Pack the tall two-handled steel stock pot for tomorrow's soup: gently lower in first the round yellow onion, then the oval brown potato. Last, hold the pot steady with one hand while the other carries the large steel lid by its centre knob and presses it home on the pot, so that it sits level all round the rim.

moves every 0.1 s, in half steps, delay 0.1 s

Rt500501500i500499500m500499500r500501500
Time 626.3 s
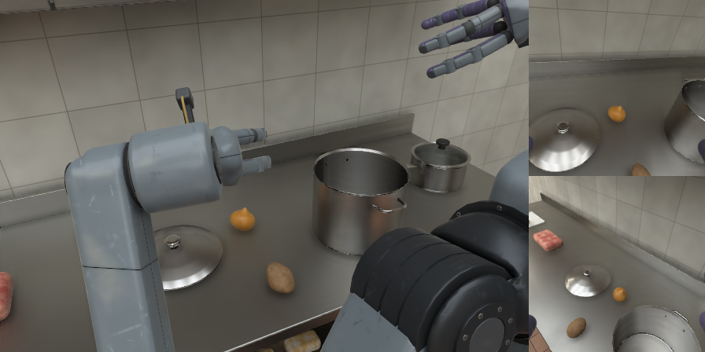C530 R576542437415543532533496594151t522413676i522587676m478587676r478413676e700595421 L477575394496544590599487510151t522588676i522412676m478412676r478588676e489635278

R488504504498502496500t500509500i500491500m500491500r500509500
R470508511493506493500t500512500i500488500m500488500r500512500
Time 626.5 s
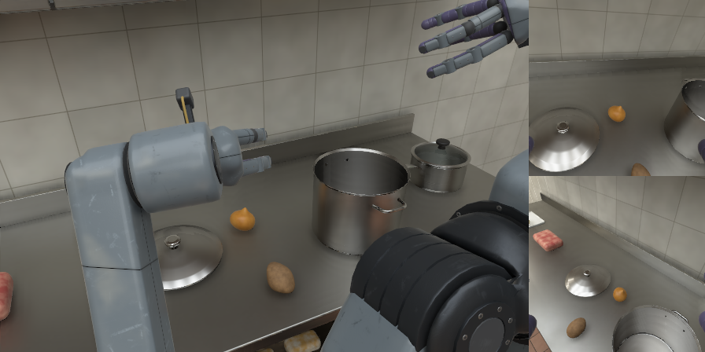C530 R576542437416544532533497594151t522413676i522586676m478586676r478414676e700595421 L477575394496544590599487510151t522588676i522412676m478412676r478588676e489635278

R453514518491508489500t500511500i500489500m500489500r500511500e466462542
R444518522490508486500t500507499i500490499m500490499r500510499e429480560
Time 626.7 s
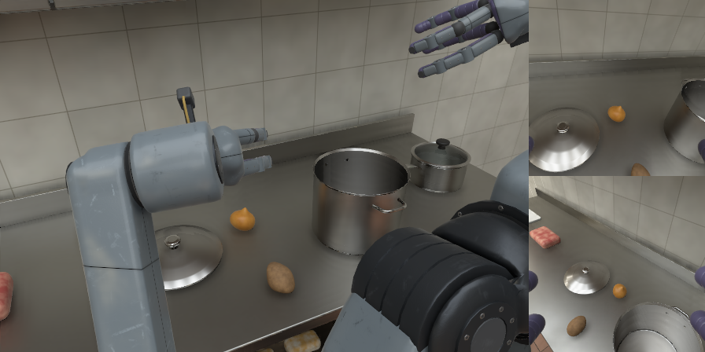C530 R572544438418548533536498593135t522423676i522577676m478577676r478423676e699591424 L478575394496544590599488510151t522588676i522412676m478412676r478588676e489636278

R438520523490510486500t500505500i500489500m500489500r500511500e416484561
R430526527489512485500t500505500i500489500m500489500r500511500
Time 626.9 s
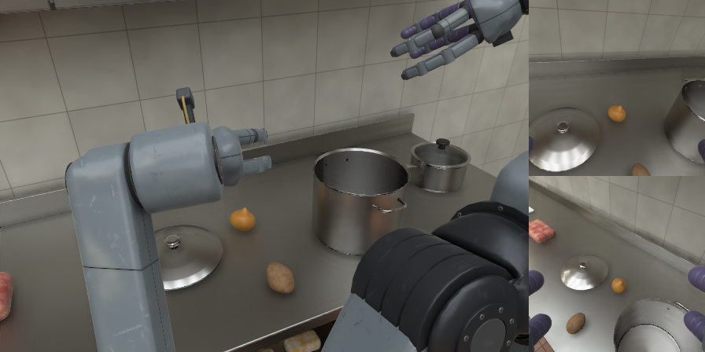C530 R566546441422553533539500592124t522427676i522571676m478571676r478429676e691588430 L477575394496544590599488510151t522588676i522412676m478412676r478588676e489636278

R421536530487514481500t500506500i500488500m500488500r500512500
R412544532485514480500t500508500i500490500m500490500r500510500e411462543
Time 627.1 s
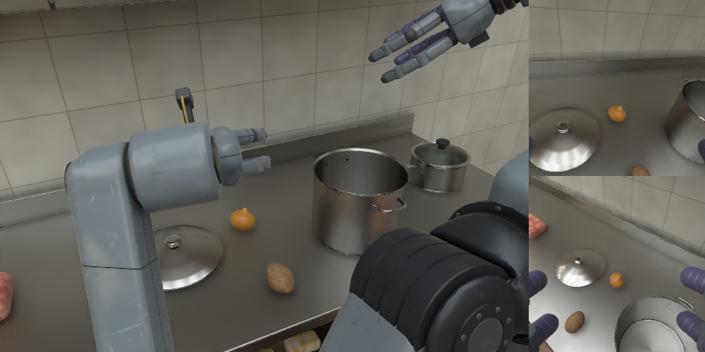C530 R558550444427560534543502590114t522430676i522564676m478564676r478436676e682586436 L477575394496544590599487510151t522588676i522412676m478412676r478588676e488636278

R408552534487514481500t500508500i500496500m500496500r500504500
R413558534488512482500t500509500i500497500m500497500r500503500
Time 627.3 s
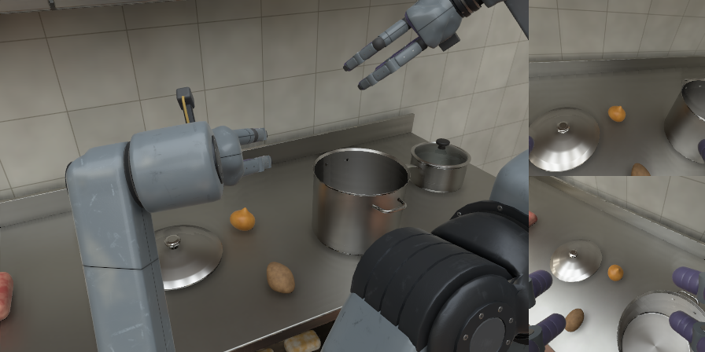C530 R548555448434568534548503588103t522436676i522558676m478558676r478443676e672581441 L477575394496544590599488510151t522588676i522412676m478412676r478588676e489635278

R417564532489512485500t500499500
R422568531490512486500t500505500i500485499m500485499r500515499
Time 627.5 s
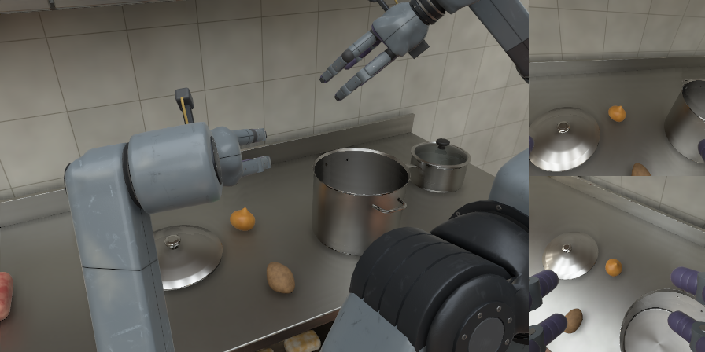C530 R539562452441574533552504585097t522441676i522557676m478557676r478443676e662579444 L477575394496544590599487510151t522588676i522412676m478412676r478588676e489635278

R426572529491510489500t500502500i500499500m500499500r500501500
R429576529492508490500t500509500i500492500m500492500r500508500
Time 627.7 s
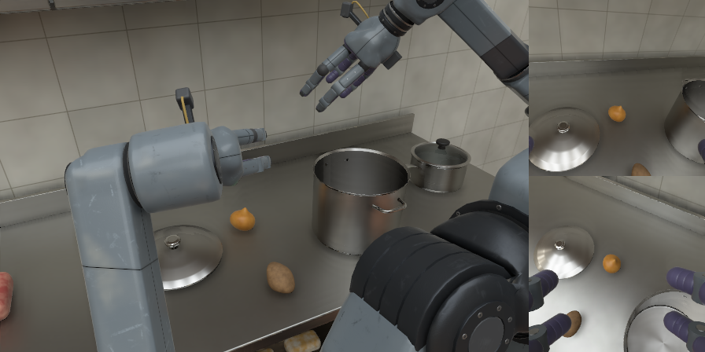C530 R531570455447578533556504583089t522441676i522550676m478550676r478450676e654579446 L477575394496544590599487510151t522588676i522412676m478412676r478588676e489635278

R433582526492506490500t500502500i500506500m500506500r500494500
R437586524493506493500t500501500
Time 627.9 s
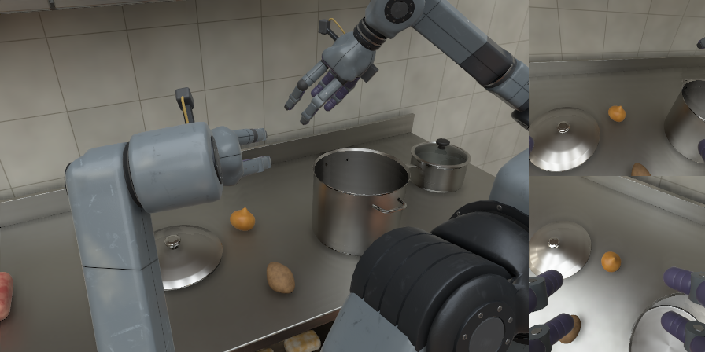C530 R523579458451581531559504581085t522445676i522550676m478550676r478451676e647580446 L477575394496544590599487510151t522588676i522412676m478412676r478588676e489635278

R440588524496504495500
R444592522497504498500e461536493
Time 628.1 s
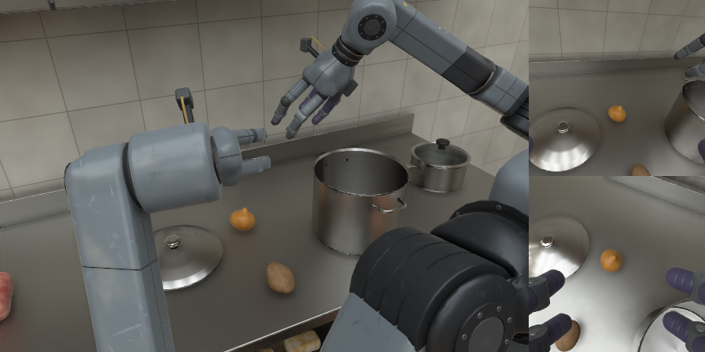C530 R516588461455584530561504579089t522445676i522553676m478553676r478447676e641581446 L477575394496544590599487510151t522588676i522412676m478412676r478588676e489635278

R446594521497504498500e462538491
R448594522497502498500e464534489
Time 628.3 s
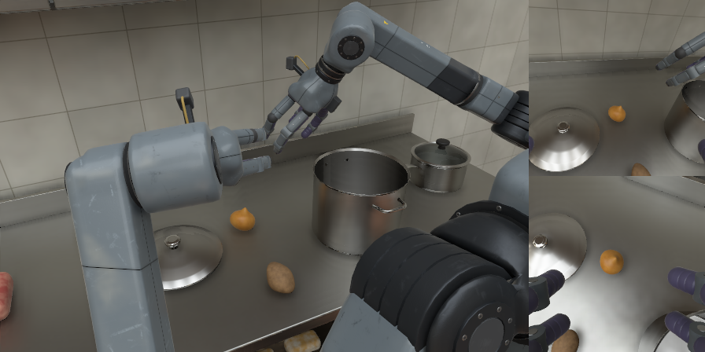C530 R510598463457585530562504578090t522445676i522554676m478554676r478446676e637585446 L477575394496544590599487510151t522588676i522412676m478412676r478588676e489636278

R449594521497502498500
R449596518497504498500
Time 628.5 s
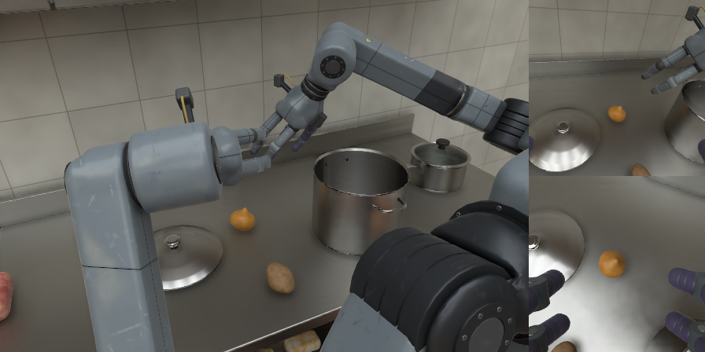C530 R504609466458586529563504578090t522445676i522555676m478555676r478445676e632588445 L477575394496544590599487510151t522588676i522412676m478412676r478588676e488635278

R449596521497504498500
R450594519497502498500
